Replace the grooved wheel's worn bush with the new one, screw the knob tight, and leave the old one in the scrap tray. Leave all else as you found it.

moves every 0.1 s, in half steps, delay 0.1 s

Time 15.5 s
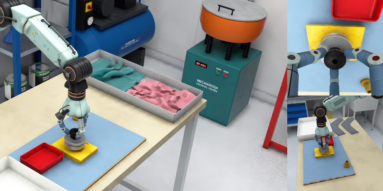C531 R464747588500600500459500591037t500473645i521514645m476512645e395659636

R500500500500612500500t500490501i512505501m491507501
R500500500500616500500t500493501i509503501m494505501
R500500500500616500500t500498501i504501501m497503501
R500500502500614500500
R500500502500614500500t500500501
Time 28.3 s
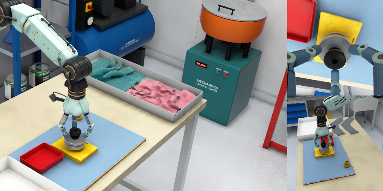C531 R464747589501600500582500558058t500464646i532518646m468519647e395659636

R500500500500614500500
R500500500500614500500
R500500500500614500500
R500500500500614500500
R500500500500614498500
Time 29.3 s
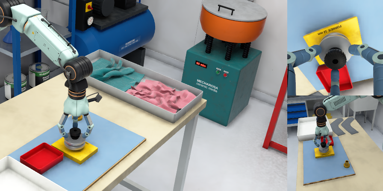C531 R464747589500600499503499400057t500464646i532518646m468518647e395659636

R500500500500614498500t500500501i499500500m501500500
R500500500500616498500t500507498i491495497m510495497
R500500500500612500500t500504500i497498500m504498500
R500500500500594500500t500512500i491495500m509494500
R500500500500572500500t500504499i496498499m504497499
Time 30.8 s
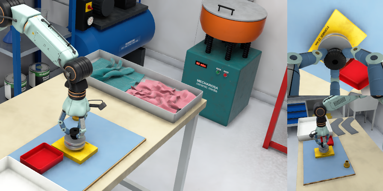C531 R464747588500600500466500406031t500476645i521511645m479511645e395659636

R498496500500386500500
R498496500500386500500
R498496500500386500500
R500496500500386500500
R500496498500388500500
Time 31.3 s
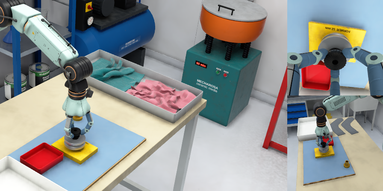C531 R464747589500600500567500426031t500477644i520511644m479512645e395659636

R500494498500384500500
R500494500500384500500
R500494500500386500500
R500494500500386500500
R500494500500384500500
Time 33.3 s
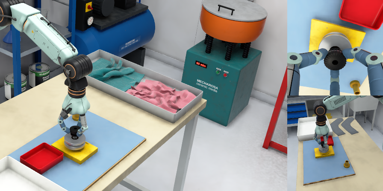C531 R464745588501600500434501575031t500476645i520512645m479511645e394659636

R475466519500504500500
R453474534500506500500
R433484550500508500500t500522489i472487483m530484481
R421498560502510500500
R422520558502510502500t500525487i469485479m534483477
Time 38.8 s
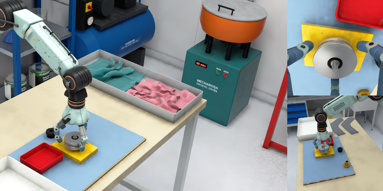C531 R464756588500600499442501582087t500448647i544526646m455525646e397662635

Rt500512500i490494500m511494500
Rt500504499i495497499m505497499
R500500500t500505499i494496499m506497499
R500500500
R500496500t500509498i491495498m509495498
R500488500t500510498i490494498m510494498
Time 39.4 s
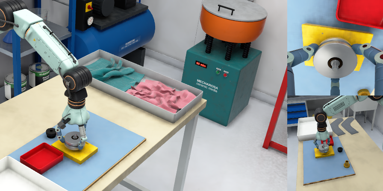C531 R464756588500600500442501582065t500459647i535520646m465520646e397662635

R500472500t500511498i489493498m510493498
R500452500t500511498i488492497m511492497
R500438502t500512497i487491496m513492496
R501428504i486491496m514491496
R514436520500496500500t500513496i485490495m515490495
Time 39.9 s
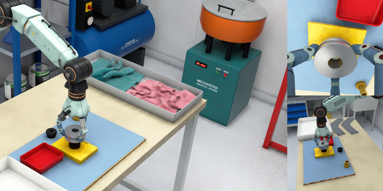C531 R464746589500600499442501582063t500460647i534520646m466520646e395659636

R527454542500490500500t500514497i484489495m516490495
R542476566500484500500t500515496i483489494m517489494
R552492580500480500500t500516496i482488494m518489494
R556512582500480500500i480487493m519488493
R551530575500482500500t500518495m520487493
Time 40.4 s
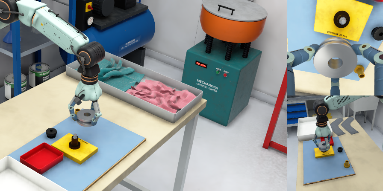C531 R474739604501600499432501573063t500460646i534520646m466520646e397658642

R533556553500488500500i479486492m521487492
R515572526502494500500t500519495i478486492m522486492
R503576506t500520494i477485491m524486491
R500570500500498498500t500521494i476484491m524485491
R500552502t500522493i475484490m525485490
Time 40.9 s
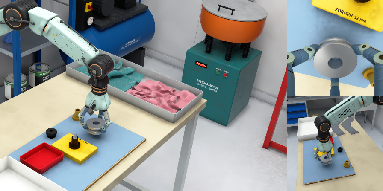C531 R481757614500600500426500568062t500461646i533520646m466519646e404665645

R500534502t500517495i480487493m520488493
R498516500t500506499i493496499m507496499
Rt500499500i501501500m499500500
Rt500497500i503502500m497502500
Rt500496499i505503500m496503500
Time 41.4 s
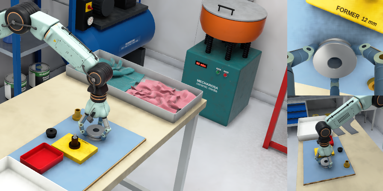C531 R481763614501600500426501567065t500458647i534520646m465519646e406668645

Rt500488499i512507500m488508500
Rt500487500i513507500m488508500
Rt500492500i509504500m491506500
Rt500499500i502501500m498502500
Rt500502500m501499500
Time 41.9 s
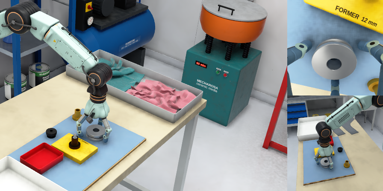C531 R480764614501600500426501567092t500446646i547527646m453527646e406667645

hold
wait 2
R500480500
R500460500
R498440500
R497430496500502500500
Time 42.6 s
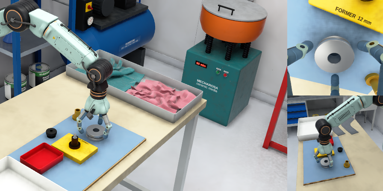C531 R480758614501600500426501567090t500447646i546527646m454526646e405666645

R488430482500506500500
R478438467500508500500t500506500i495497500m506497500
R465462445500512500500t500512500i489494500m511494500
R455484429502516502500t500512500i489494500m511494500
R450496423502518502500t500512500i490494500m511494500
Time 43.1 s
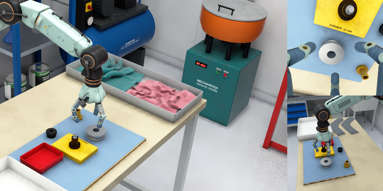C531 R474743604501600500432501573075t500455646i540523646m460523646e399659644

R449502425500518500500t500511500i490494500m510494500
R459504440498516500500t500511500i490494500m510494500
R473502460498510500500t500504499i494497499m505497499
R486502480t500515495i481489493m519489493
R497500496500502500500t500503499i496497499m504498499
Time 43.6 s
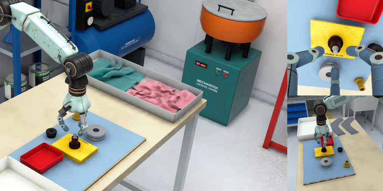C531 R464744589501600500442501581046t500469646i527516646m473515646e394658636

Rt500513496i484491494m516491494
R500500500t500494503i505503503m494503503
R500504500t500498503i504502503m496503503
R500520500t500497503i503501503m497502503
R500538500t500499501i504502502m497502502
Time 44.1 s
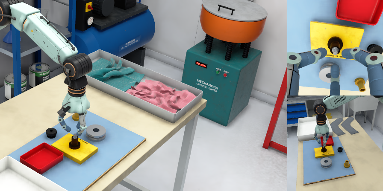C531 R464744588501600500442501582034t500474646i521512645m479512645e394658636

R500546500
R500542500
R500530500
R502516500
hold
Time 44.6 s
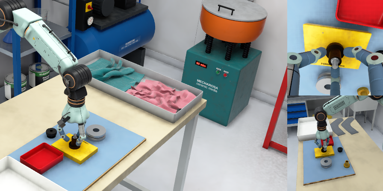C531 R464754588501600500442501582037t500473646i523513646m478513646e396661635

hold
Rt500506500i495497500m505497500
Rt500512500i490494500m510494500
Rt500512500i490494500m510494500
Rt500504499i495497498m505497498
Rt500513493i482490489m518490489
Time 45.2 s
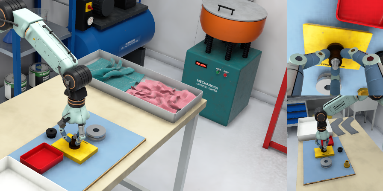C531 R464755588501600500442501582021t500482647i517509647m484509647e396661635

Rt500524484i469482475m531482475
Rt500530480i464479469m536479469
R500494500t500530480i464479468m536479468
R498488500
R498472500
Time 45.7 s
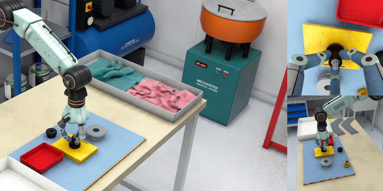C531 R464755588501600500442501582016t500484645i514508645m486508645e396661635

R500456500
R500442500
R498436500
R487438490500502500500
R471452478500508502500
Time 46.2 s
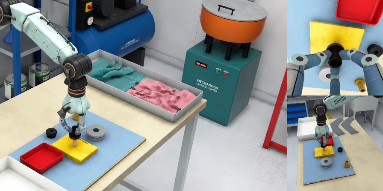C531 R464742588501600499442501582016t500484645i514508645m486508645e394658636

R449472461500514502500
R428490446500518500500
R419504439502520500500
R418512437500522500500
R432540449500518500500
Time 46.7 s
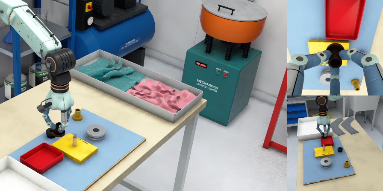C531 R449736577501600500454500589016t500484645i514508645m486508645e386652633

R452562465500512500500
R476562481500506502500
R493548493
R500524500
hold
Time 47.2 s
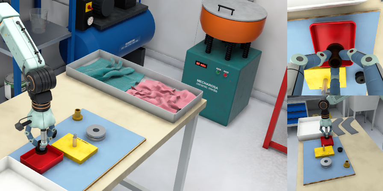C531 R438750568500600500463500593016t500484645i514508645m486508645e384654628

hold
R500510500
R500524498
R501532496500502500500
R501532496
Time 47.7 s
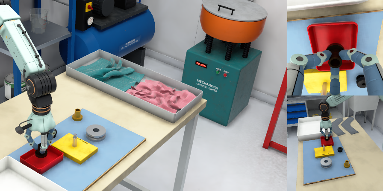C531 R438753568500600500463500593016t500484645i514508645m486508645e384656627

R500526498
R500520500t500523486i472482479m530484478
R500510500t500508496i489493494m511494494
Rt500499500i501500500m499500500
Rt500497500i502502500m497501500
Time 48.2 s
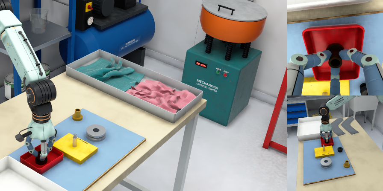C531 R438759568500600500464500593017t500484645i515508645m486508645e386658626

R500502500t500495500i504503500m496502500
Rt500492500i506504500m493504500
Rt500492501i507504501m493504501
Rt500495501i504502501m495503501
hold
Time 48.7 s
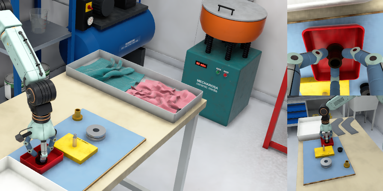C531 R438759568500600500464500593033t500475646i521512646m479512646e386658626

Rm500501500
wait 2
R500480500t500498500i503501500m498501500
R500458500
R501440506500498500500
R504434517500496500500i501501500
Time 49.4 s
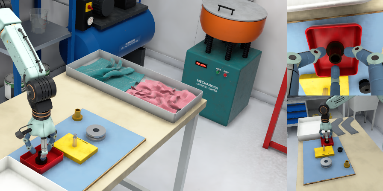C531 R438755567500600500464500593040t500472646i524514647m476514646e385656627

R511440538500490500500
R518458561500486500500
R525480584500480500500
R530494597500476500500
R531500601502476500500
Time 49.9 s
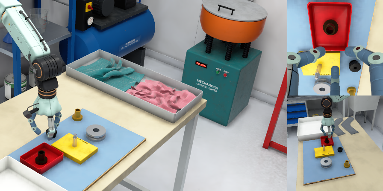C531 R442742581501600499454501589041t500471646i525514647m475514646e382648636

R531500603502476500500
R531500603500476500500
R531500601500476500500
R531500603502476500500
R529500601502476500500
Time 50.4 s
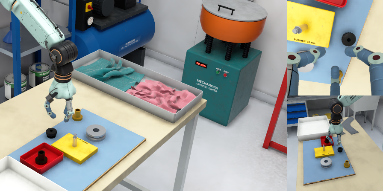C531 R450742609501600499435501576041t500471646i525514647m475514646e382642649

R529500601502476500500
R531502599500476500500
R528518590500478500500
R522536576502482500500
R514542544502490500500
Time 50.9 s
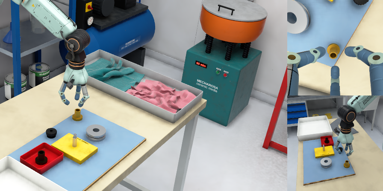C531 R458744636500600499419501559041t500471646i525514647m475514646e384641658

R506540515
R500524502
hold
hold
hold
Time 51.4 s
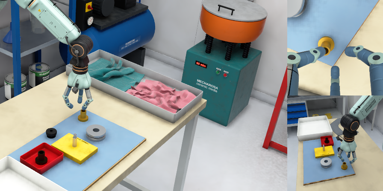C531 R460751642500600499417500555041t500471646i525514647m475514646e388643659

R500500500500498500500
R504500501
R516500498
R535500497
R553502497500498500500
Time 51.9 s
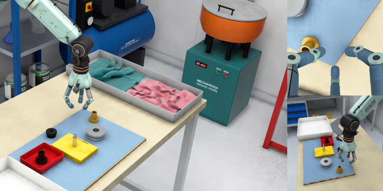C531 R461751642500600499416501555041t500471646i525514647m475514646e389644659

R561502498
R553500497500498498500
R539500497
R518500500
R504500501500500500500
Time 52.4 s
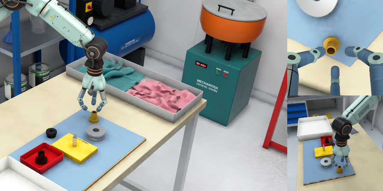C531 R475751641500600500415501553042t500471646i525515647m475514646e398652658

hold
hold
R503514496i499499500m501500500
R503528494t500505499i493496498m507496498
R505532495t500502500i498499500m502499500
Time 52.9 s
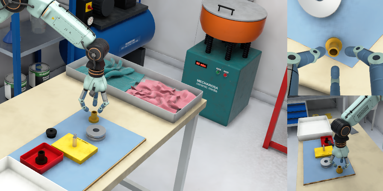C531 R476753640500600500415501553041t500471646i525514647m476514646e399653658

R503530494t500507498i492495497m508495497
R503522496t500499501i502501501m498501501
R500514498t500499501i502501501
hold
hold
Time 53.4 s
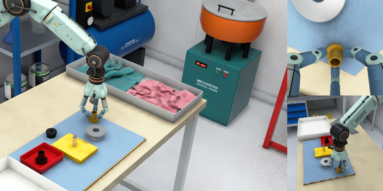C531 R476759639500600500415501553035t500474647i522512646m479513646e401656657

Rt500506500i495497500m505497500
Rt500512500i490494500m510494500
Rt500512500i489494500m510494500
Rt500505498i494497498m505497498
Rt500513492i484491489m518490489
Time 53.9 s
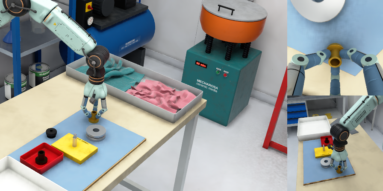C531 R476759639501600500415501553020t500483648i515509647m484510648e401656657

Rt500519487i476486482m525485481
Rt500519489
R500494502t500520489i475486483m526484481
R500488502t500521488i475486482m526484481
R500474500
